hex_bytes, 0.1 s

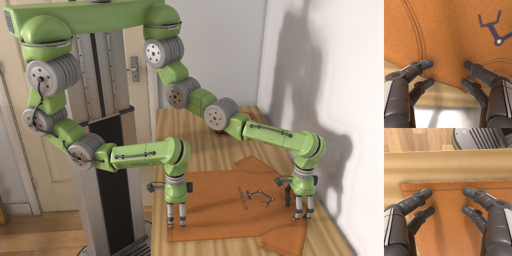R -52 751 802, -1 100 0, -8 0 100, 50, tips 18 -33 147, 18 33 147, -18 33 147, -18 -33 147. L 352 748 832, 1 100 0, -8 0 100, 49, tips 18 33 147, 18 -32 147, -18 -32 147, -18 32 147. Base. Camera 1554, 0 46 89, 100 0 0

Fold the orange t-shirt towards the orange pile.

7FF7FB82F8008008009A18008008008008008008008008008008008008017FF8178008008009B1800800800800800800800800800800800800800800800
